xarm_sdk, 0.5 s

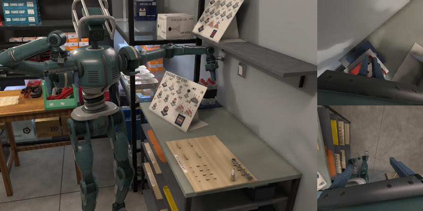R 360 -298 418, 0 0 -100, 0 -100 0, 110. L 181 828 203, 28 7 -96, 30 -95 2, 12. Base. Camera 1558 -638 842, -75 53 -40, 58 82 1
right.set_servo_cartesian([359.9, -298.3, 417.6, -180.0, 0.1, 0.0])
right.set_gripper_position(850)
left.set_servo_cartesian([181.1, 828.0, 203.3, 178.7, -16.5, 18.0])
left.set_gripper_position(96)
base.move(0.0, 0.0, 0.0)

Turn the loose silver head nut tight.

right.set_servo_cartesian([359.5, -298.3, 417.6, -180.0, 0.1, 0.0])
left.set_servo_cartesian([179.9, 829.4, 205.5, 178.9, -16.8, 23.1])
left.set_gripper_position(212)
